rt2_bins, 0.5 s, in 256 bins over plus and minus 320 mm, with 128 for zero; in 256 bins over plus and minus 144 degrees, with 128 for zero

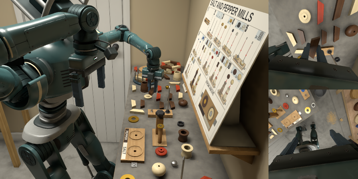R 300 -184 366, 0 0 -100, 0 -100 0, 110. L 322 381 109, 0 0 -100, 100 -4 0, 23. Base. Camera 621 -661 662, -32 83 -45, 93 36 0

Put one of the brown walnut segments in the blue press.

0 128 128 128 128 128 128 0 128 128 128 128 128 128 255 124 137 128
